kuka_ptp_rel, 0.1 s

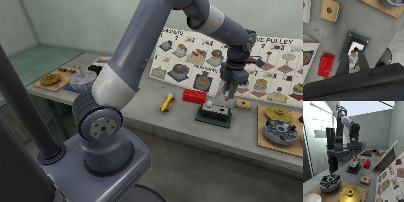R joints 21 45 74 0 62 14, 543 -185 132, 0 0 -100, -58 -81 0, 24. Torso joints 505. Base. Camera -113 -366 585, 58 54 -61, 65 -76 -5

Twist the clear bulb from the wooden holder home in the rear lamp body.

PTP_REL {A1 0.00, A2 0.35, A3 1.18, A4 -0.11, A5 -1.63, A6 -1.86}
GRIP(20.4)
